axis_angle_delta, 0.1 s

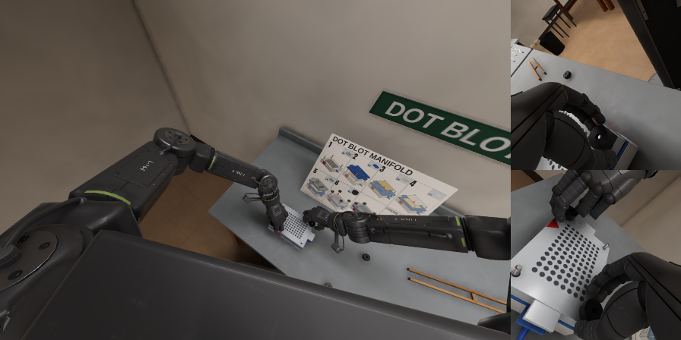R 360 -156 76, 1 0 -100, 52 86 1, 31, tips 13 17 105, 20 60 106, 5 60 105, -8 34 50, -18 33 44. L 330 -9 76, 1 2 -100, 71 70 2, 30, tips 13 -18 105, 20 -60 105, 5 -61 105, -8 -35 49, -18 -34 44. Base. Camera 122 14 750, 54 12 -83, 22 -98 0

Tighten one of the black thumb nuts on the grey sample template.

right position: 0.1 -0.2 0.1; rotation: 0.00 0.02 1.00 27.5; gripper: 1.7; thumb: 0.0 0.7 0.0; index: 0.0 -0.7 0.0; middle: 0.1 -0.5 0.0; ring: -0.1 0.0 0.6; little: 0.1 -0.1 0.6
left position: 0.1 0.0 0.0; rotation: -0.03 -0.01 1.00 28.5; gripper: 1.8; thumb: 0.0 -0.7 0.0; index: 0.0 0.5 0.0; middle: 0.0 0.5 0.0; ring: 0.0 0.1 0.7; little: 0.1 0.1 0.6
base: 0.0 0.0 0.0
